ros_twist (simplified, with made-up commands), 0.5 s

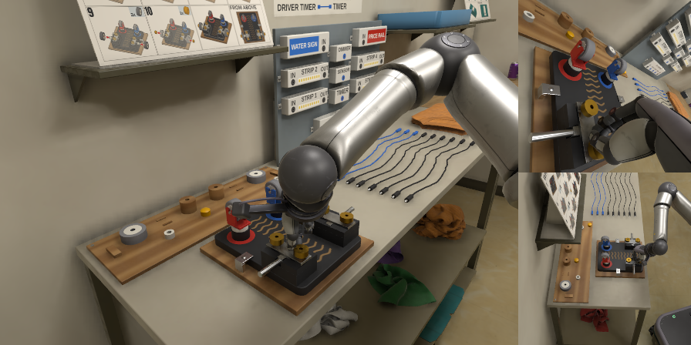R 409 -205 80, 2 -1 -100, 34 -94 2, 1, tips 19 36 100, 19 49 106, 5 52 106, -8 34 54. Base. Camera 247 249 426, 40 -82 -40, -91 -42 -5

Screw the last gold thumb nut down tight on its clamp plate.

twist: {linear: {x: -0.006, y: 0.001, z: 0.015}, angular: {x: 0.00, y: 0.00, z: 0.00}}
gripper: {position: 0.026}
thumb: {thumb_x: -0.009, thumb_y: -0.021, thumb_z: 0.004}
index: {index_x: 0.001, index_y: 0.010, index_z: 0.000}
middle: {middle_x: 0.001, middle_y: 0.010, middle_z: 0.000}
ring: {ring_x: 0.000, ring_y: 0.000, ring_z: 0.000}
cmd_vel: {linear: {x: 0.001, y: 0.000}, angular: {z: 0.001}}
